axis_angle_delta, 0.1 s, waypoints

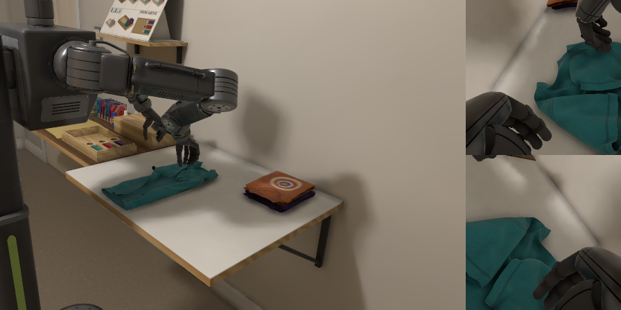R 470 -58 867, -10 -4 -99, 94 34 -11, 24, tips 12 21 104, 18 57 105, 3 57 105, -10 59 102, -23 60 92. L 461 116 913, -16 7 -98, -90 40 17, 34, tips 13 -16 104, 18 -62 105, 3 -63 105, -10 -63 102, -23 -64 92. Base. Camera -336 -1041 1385, 69 64 -35, 70 -71 7

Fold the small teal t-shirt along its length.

right position: 0.0 1.2 -1.3; rotation: -0.05 0.42 0.91 1.3; thumb: 0.0 0.0 0.0; index: 0.0 0.0 0.0; middle: 0.0 0.0 0.0; little: 0.0 0.1 0.0
left position: -0.1 0.2 -0.2; rotation: -0.37 0.89 -0.25 0.3; gripper: 3.4; thumb: 0.0 0.0 0.0; middle: 0.0 -0.1 0.0; little: 0.0 0.0 0.0
base: 0.1 0.0 0.0
